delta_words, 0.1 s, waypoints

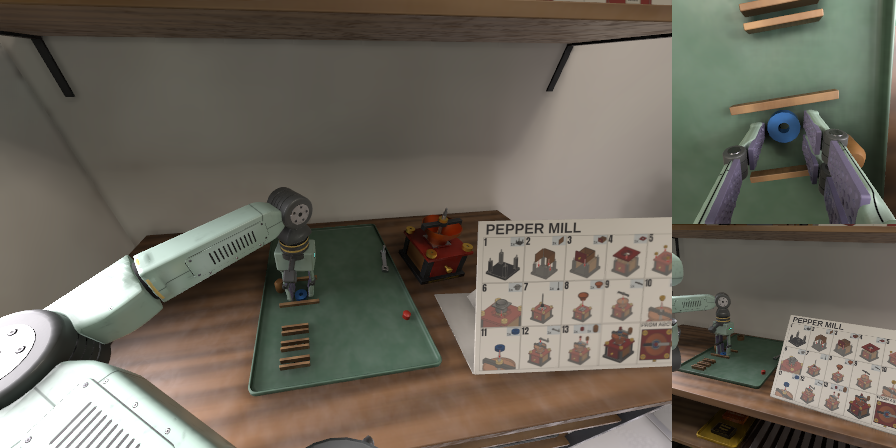R -91 470 385, 0 100 0, -100 0 3, 39. Base. Camera 495, 0 57 82, 100 0 0

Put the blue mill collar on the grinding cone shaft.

R right 0 close 16 B500500500
